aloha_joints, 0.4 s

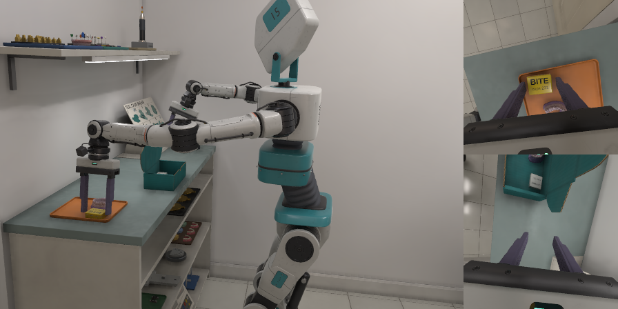R joints 92 49 -86 90 -93 74 -57, 591 -238 137, 32 18 -93, 93 11 34, 60. L joints 80 37 -79 49 -108 90 104, 602 412 29, -1 16 -99, 100 4 0, 73. Torso joints 364. Base. Camera -103 1579 547, 21 -95 -24, -97 -23 4
[1.393, 0.648, -1.382, 0.861, -1.882, 1.578, 1.811, 0.57, 1.612, 0.858, -1.509, 1.564, -1.623, 1.296, -0.993, 0.47, 0.364, 0.000, 0.000, 0.000]

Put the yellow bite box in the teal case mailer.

[1.391, 0.647, -1.382, 0.862, -1.883, 1.575, 1.812, 0.26, 1.612, 0.859, -1.509, 1.564, -1.623, 1.296, -0.993, 0.47, 0.364, 0.000, 0.000, 0.000]
